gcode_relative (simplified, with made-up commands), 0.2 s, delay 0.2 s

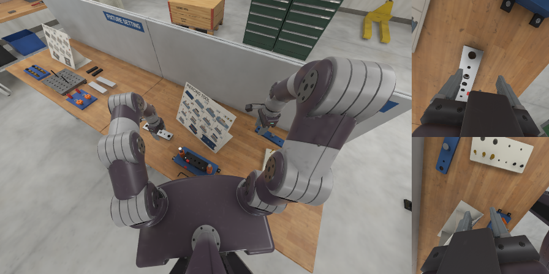R 356 -299 314, 0 0 -100, -100 4 0, 43. L 521 256 80, -1 0 -100, -91 42 0, 78. Base. Camera 10 -6 866, 50 -4 -86, -9 -100 0

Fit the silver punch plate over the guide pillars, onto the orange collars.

T1 G91 G1 X0.2 Y0.4 Z0.1
T2 G91 G1 X18.7 Y13.0 Z-6.3 A-0.1 B-0.3 C-2.0 S78.0
